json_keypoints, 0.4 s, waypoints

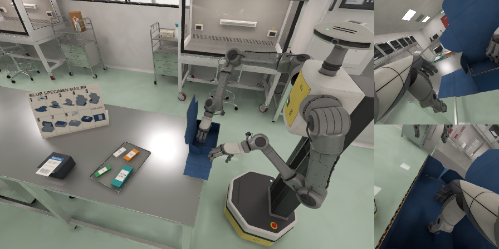R 537 8 18, 1 1 -100, 17 99 1, 69, tips 12 9 134, 25 93 135, 6 94 135, -11 94 131. L 419 230 111, 37 10 -92, -86 -34 -38, 89, tips 10 2 134, 25 -103 135, 7 -103 135, -12 -104 132. Base. Camera 427 874 894, 20 -72 -66, -96 -29 3
{"right": {"points": [536.1, 7.3, 138.3, 529.5, -35.6, 18.0, 544.5, 51.8, 18.7], "thumb": [11.7, 8.6, 133.9], "index": [24.7, 93.2, 135.4], "middle": [6.5, 93.7, 135.4], "ring": [-11.0, 94.3, 130.9]}, "left": {"points": [374.1, 218.0, 221.4, 371.7, 211.5, 89.8, 465.3, 248.6, 131.3], "thumb": [10.0, 1.9, 133.9], "index": [25.0, -103.4, 135.4], "middle": [6.6, -103.2, 135.2], "ring": [-11.7, -104.0, 131.7]}, "base": [0.0, 0.0, 0.000]}

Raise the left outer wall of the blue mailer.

{"right": {"points": [536.3, 6.1, 129.2, 529.4, -38.4, 9.0, 543.7, 51.5, 9.4], "thumb": [11.7, 9.7, 133.2], "index": [24.8, 93.9, 135.4], "middle": [6.6, 102.4, 137.2], "ring": [-11.0, 94.5, 130.9]}, "left": {"points": [361.3, 227.9, 197.9, 373.7, 204.6, 69.0, 455.1, 261.4, 112.0], "thumb": [9.8, 1.7, 133.9], "index": [24.9, -103.3, 135.4], "ring": [-11.6, -103.9, 131.6]}, "base": [0.0, 0.1, 0.000]}
